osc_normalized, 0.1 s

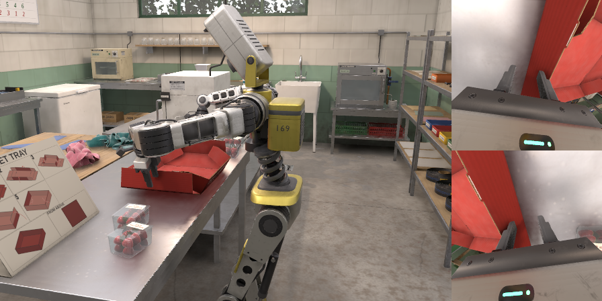R 397 -393 94, 0 38 -92, 0 -92 -38, 45. L 391 151 94, 0 -38 -92, 1 -92 38, 45. Base. Camera -241 1460 586, 25 -93 -26, -96 -26 0

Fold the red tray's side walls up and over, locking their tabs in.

[-0.001, 0.044, 0.032, -0.019, 0.005, 0.000, -0.09, 0.000, -0.042, 0.031, 0.016, 0.002, 0.001, -0.10, 0.000, 0.000, 0.000]
